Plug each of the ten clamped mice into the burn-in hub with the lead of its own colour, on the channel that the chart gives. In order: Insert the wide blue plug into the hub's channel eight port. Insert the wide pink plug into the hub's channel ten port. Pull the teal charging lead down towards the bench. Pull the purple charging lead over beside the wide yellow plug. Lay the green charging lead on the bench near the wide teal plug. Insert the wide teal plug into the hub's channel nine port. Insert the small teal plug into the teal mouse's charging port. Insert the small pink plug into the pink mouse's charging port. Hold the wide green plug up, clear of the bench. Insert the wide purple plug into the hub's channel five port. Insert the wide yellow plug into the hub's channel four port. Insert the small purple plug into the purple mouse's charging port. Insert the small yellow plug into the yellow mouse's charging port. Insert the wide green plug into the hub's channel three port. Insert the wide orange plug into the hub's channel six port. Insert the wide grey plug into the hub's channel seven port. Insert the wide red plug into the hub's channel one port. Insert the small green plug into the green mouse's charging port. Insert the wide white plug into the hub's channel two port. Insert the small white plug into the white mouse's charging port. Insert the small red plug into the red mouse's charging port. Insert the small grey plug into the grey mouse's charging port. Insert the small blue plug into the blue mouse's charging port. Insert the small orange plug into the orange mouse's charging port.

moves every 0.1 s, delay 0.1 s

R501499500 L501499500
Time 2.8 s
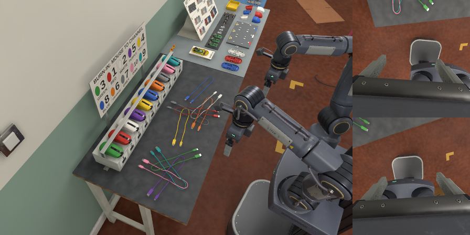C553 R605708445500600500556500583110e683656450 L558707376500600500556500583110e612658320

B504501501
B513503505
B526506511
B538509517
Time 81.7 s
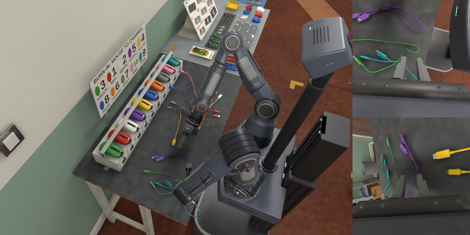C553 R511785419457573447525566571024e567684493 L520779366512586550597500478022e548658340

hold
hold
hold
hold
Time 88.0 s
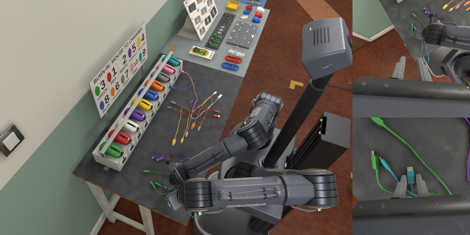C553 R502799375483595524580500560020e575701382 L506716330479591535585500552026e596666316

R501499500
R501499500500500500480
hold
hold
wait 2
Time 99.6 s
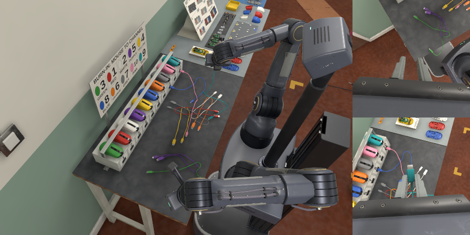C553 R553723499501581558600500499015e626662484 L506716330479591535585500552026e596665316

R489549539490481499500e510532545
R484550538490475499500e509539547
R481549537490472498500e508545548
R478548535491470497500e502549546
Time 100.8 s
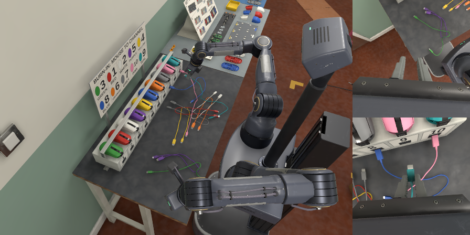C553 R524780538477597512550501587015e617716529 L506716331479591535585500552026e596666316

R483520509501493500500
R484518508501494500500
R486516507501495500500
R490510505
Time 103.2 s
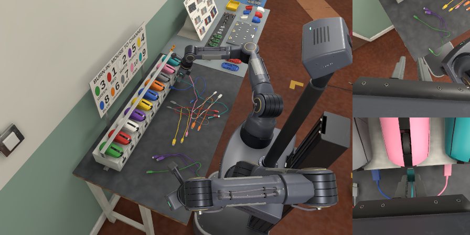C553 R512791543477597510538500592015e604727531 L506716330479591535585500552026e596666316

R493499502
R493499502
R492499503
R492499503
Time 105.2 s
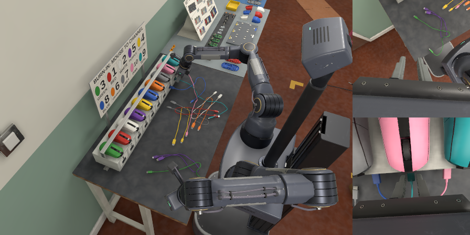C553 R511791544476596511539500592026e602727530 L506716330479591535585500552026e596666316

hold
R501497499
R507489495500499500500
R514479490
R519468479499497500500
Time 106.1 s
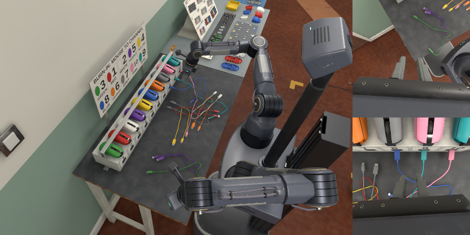C553 R518774529475596508530500596022e611716529 L506716330479591535585500552026e596666316

R504465443499488499500
R504468445499488499500e494483494
R503471449500489499500e491485494
R502478462499492500500
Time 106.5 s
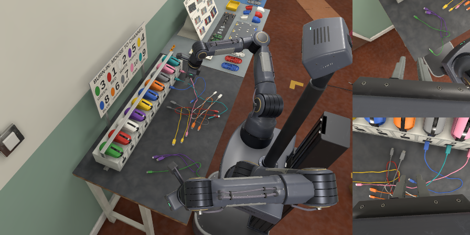C553 R520761506475597503514500599022e610707526 L506716330479591535585500552026e596666316

R502484473499494500500
R502491486
hold
hold
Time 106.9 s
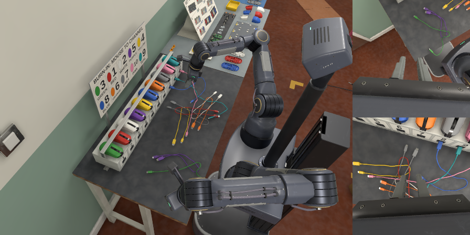C553 R521755497475597501507501600022e608704525 L506716330479591535585500552026e596666316

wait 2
B500499500
B498493500
B493481500
B487466500
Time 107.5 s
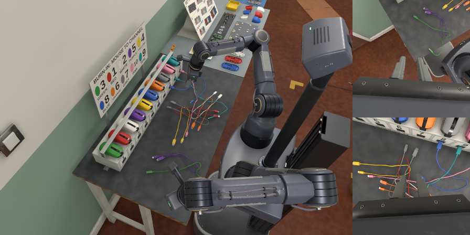C553 R521755497475597501507501600022e609704525 L506716331479591535585499552026e597666317

B481454500
B478446500
B477443500
B478443500
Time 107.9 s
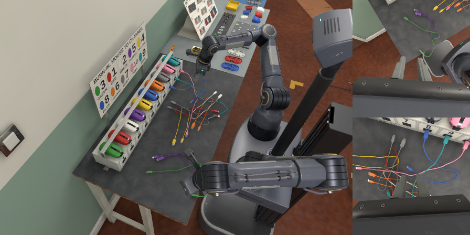C553 R535755511475597501507501600022e622704538 L520716344479591535585500552026e610666330

B479447499
B482455499
B487467500
R499499497 B492480500
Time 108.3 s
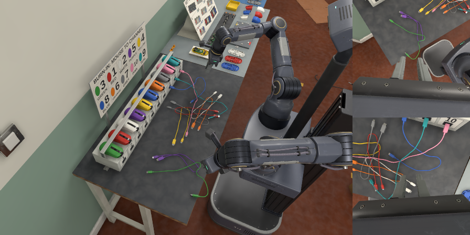C553 R551755528475597501507501600022e638704555 L536716361479591535585500552026e626666346

hold
hold
hold
hold
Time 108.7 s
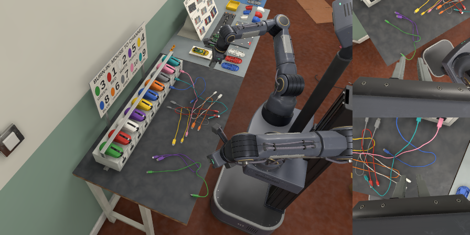C553 R555755531475597501507501600022e642704558 L540716364479591535585500552026e630666350

hold
hold
hold
R501488499
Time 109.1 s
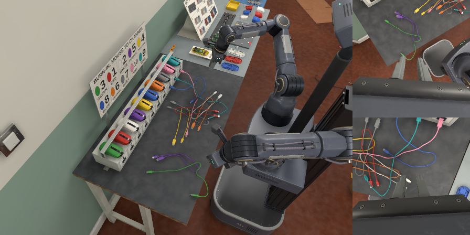C553 R555755531475597501507501600022e642704559 L540716364479591535585500552026e630666350

R501476500
R501471500501500502500
R501477499501500503500
R501487499
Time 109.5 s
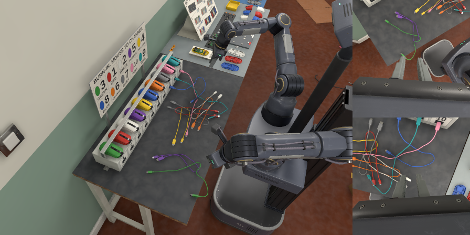C553 R555748531474597501507501600022e643700557 L540716364479591535585500552026e630666350

hold
R500499500
hold
hold
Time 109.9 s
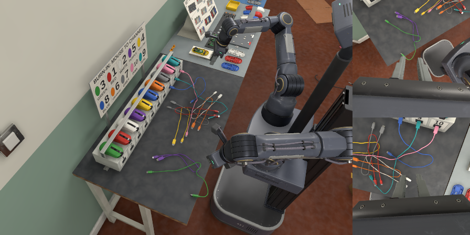C553 R555745531473596502507500600022e644699556 L540716364479591535585500552026e630666350

R502498500500500501500
R503493501500501502500
R505487502500501503500
R507481502500501504500
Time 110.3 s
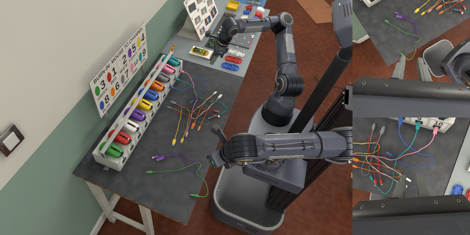C553 R555744531472596502507500600022e645699556 L540716364479591535585500552026e630666350

R509475502500501506500e521488493
R511469502501501508500e526483489
R513465500501501509500e530480485
R514462496502501509500e530479482
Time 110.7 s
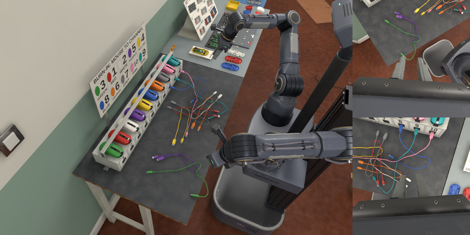C553 R558734532464593502509501600022e653694554 L540716364479591535585500552026e630666350

R514460492503500508500e530475477
R513461487504499508500e528473472
R511465481505498507500e525472468
R509469475506497505500e520471464
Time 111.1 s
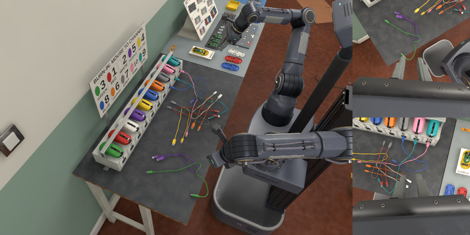C553 R564718530453588506509498600022e665684545 L540716364479591535585500552026e630666350

R505475470506496503500e514470462
R500483465506494501500e507469459
R496492461505493499500e500471459
R493502459504493497500e493473460
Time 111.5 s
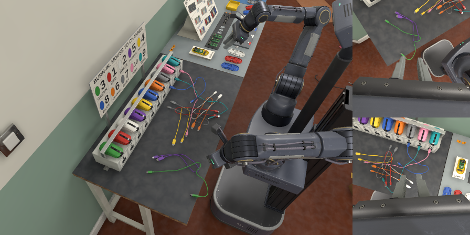C553 R566708518448585511504490599022e672672529 L540716364479591535585500552026e630666350

R490511458503493496500e486475463
R489519460502493494500e480478467
R489525462500492492500e476482472
R490530464498493491500
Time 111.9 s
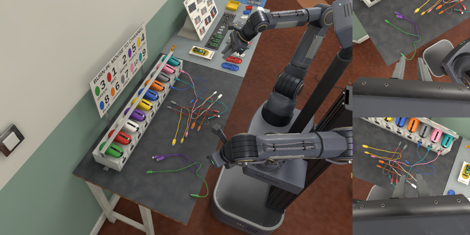C553 R562712501452587510493485599022e667661514 L540716364479591535585500552026e630666350

R491532467497493492500
R493532471496494492500e472492486
R495531474495495492500e472495491
R497528479495496492500e475497495
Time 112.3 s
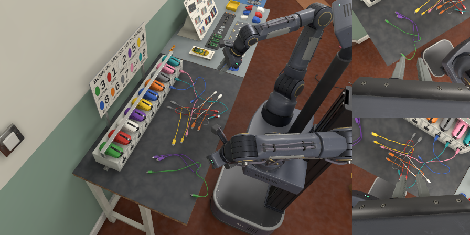C553 R558725487462593503482489598022e655657505 L540716364479591535585500552026e630666350

R499524481495496494500e479499496
R500518486496497495500e484500498
R500513490497498497500e488500500
R500507494498499498500
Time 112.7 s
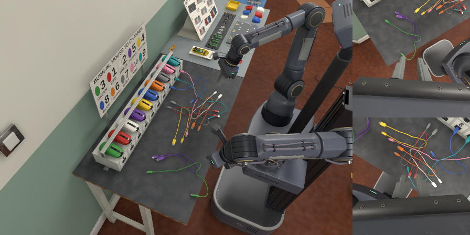C553 R558735479472596495476498597022e646656503 L540716364479591535585500552026e630666350

R501503497
hold
hold
hold
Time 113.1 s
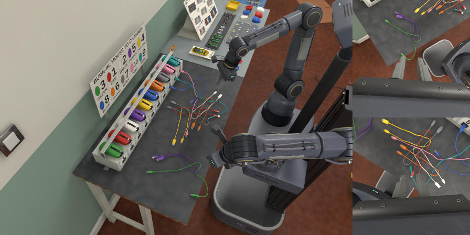C553 R557737477474596493475500597022e644656503 L540716364479591535585500552026e630666350

hold
R501500501
R501500502
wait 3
R505508499500496498500
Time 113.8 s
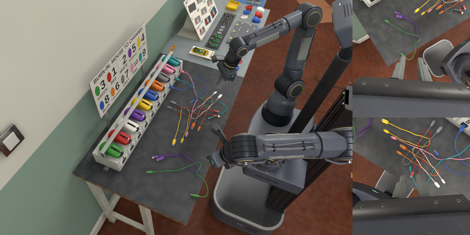C553 R557737478474596493475500597022e644656503 L540716364479591535585500552026e630666350

R507518498501493496500
R507527498501494496500
R504532498
R502533500500499499500
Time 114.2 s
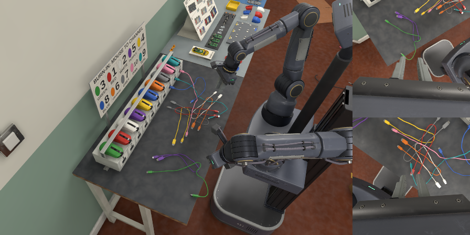C553 R559745477478597493469500595022e641656503 L540716364479591535585500552026e630666350

R501532500
R501531500
R502530500
R501530500
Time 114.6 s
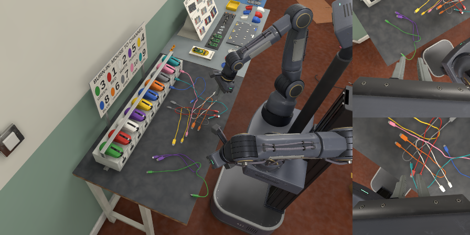C553 R560759477479598493468500595022e634656501 L540716364479591535585500552026e630666350

R501530500
R501531500
R501530501
R502530501
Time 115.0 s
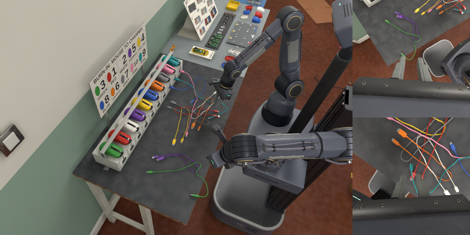C553 R560772477479598493468500595022e625658500 L540716364479591535585500552026e630666350

R501529500
R502527500
R501523500
R501513500
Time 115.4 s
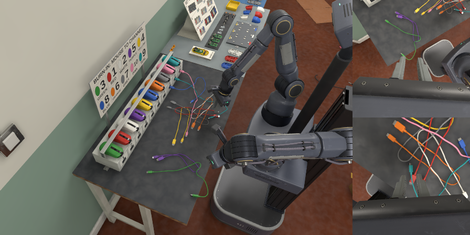C553 R560783477479598493468500595022e615661497 L540716364479591535585500552026e630666350

hold
hold
hold
R498505500498501508495
R495512498496502515500
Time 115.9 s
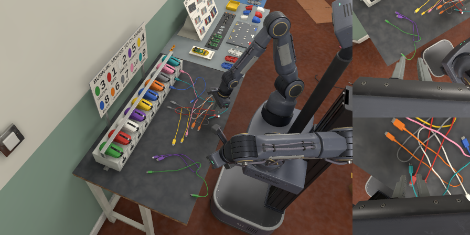C553 R560786477479597493468500595022e612662496 L540716364479591535585500552026e630666350

R492518496495501515500
R489522496496501512500
R489524497498501507500
R492521498
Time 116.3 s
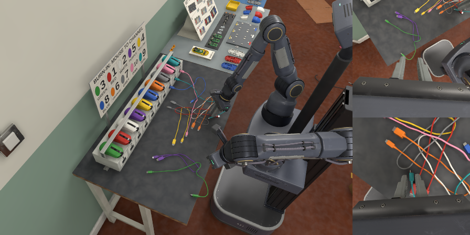C553 R556792475461591488470500595017e605665490 L540716364479591535585500552026e630666350

R499512500500500501500
R507504503
R512500503
R511499503
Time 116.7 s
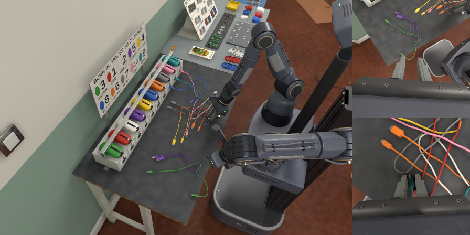C553 R555798475459590487470500595017e598669486 L539716364479591535585500552026e630666350

R507500502
hold
hold
R501499501500500500483
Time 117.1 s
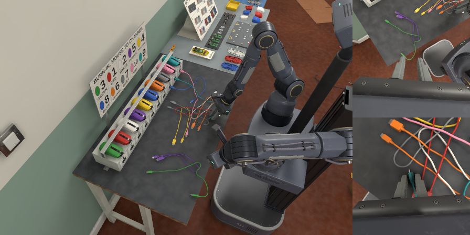C553 R558798476459590487470500595017e598669486 L540716364479591535585500552026e630666350

hold
hold
R501500500
hold
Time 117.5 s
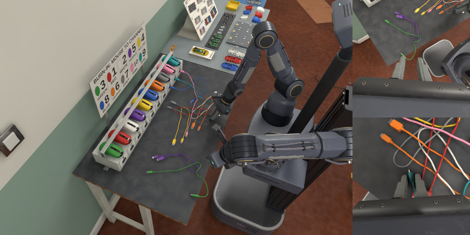C553 R558798476459590487470500595017e599669486 L540716364479591535585500552026e630666350

hold
hold
hold
R503489501
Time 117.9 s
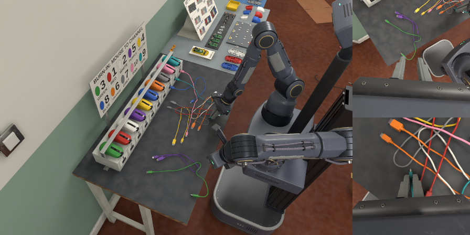C553 R558798476459590487470500595007e599669486 L540716364479591535585500552026e630666350

R505477503
R506463509498501499500
R505458516496502498500
R503469522494503497500
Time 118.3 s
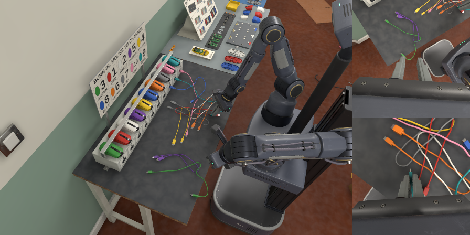C553 R559790477459590487471501596007e608664492 L539716364479591535585499552026e630666350

R502486525492504495500e529508557
R501496525490504495500e518514550
R501497524490505495500
R501498525489505495500
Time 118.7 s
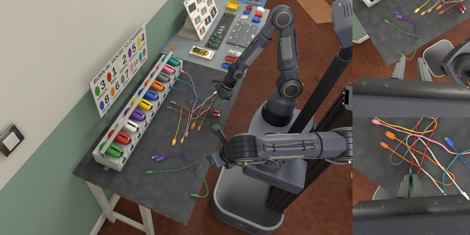C553 R560782486464591479476512596007e623664515 L540716364479591535585499552026e630666350

R502499533485507494500e518517536
R502499541481509494500e519520536
R502499547477511495500e519524538
R502500553474513496500
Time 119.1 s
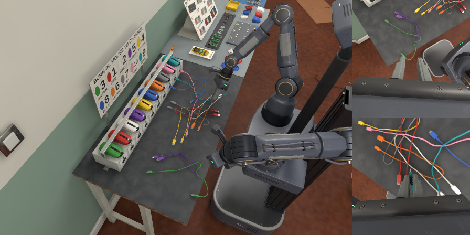C553 R560781499469588464487533593007e629671530 L540716364479591535585500552026e630666350

R502501558472516497500
R501501559471517500500
R496500557470517502500
R487498556470518505500
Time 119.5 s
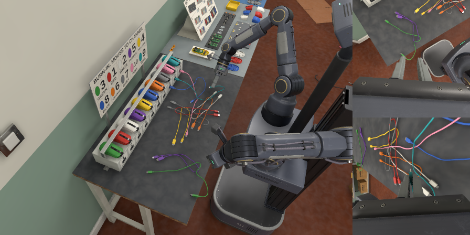C553 R560781522462571441507566575007e636684546 L540716364479591535585500552026e630666350

R475497551471518507500
R464496544474518509500
R454495539476518510500
R448494533479517510500
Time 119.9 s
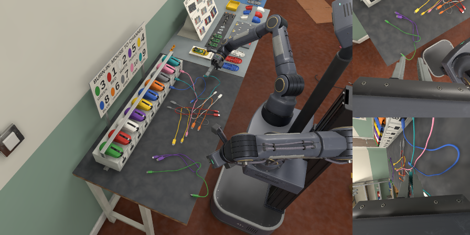C553 R551780543441540430514591539007e638705559 L540716364479591535585500552026e630666350

R447494528482515510500
R449494525483515511500
R457494520486513510500
R468496514490510507500
